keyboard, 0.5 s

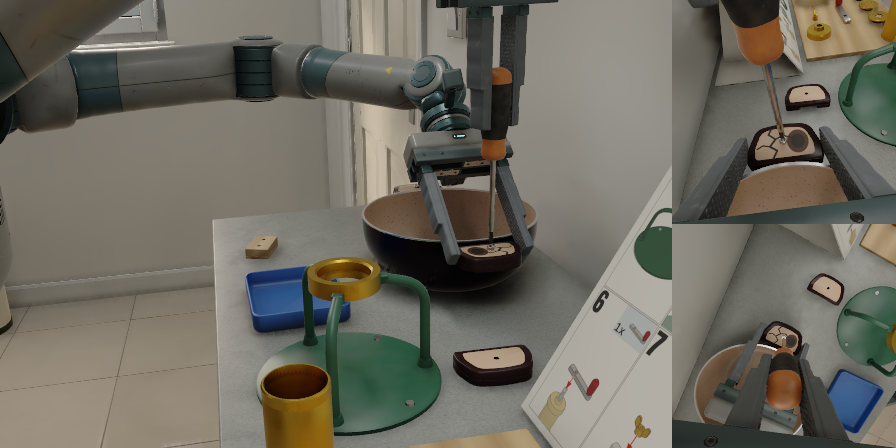R 171 139 762, 0 100 -1, -88 0 -48, 29. L 170 298 768, 15 64 -75, -98 0 -20, 81. Base. Camera 383, -1 32 95, 100 4 0

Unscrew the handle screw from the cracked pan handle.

R> f8 e11 x29 L> x6
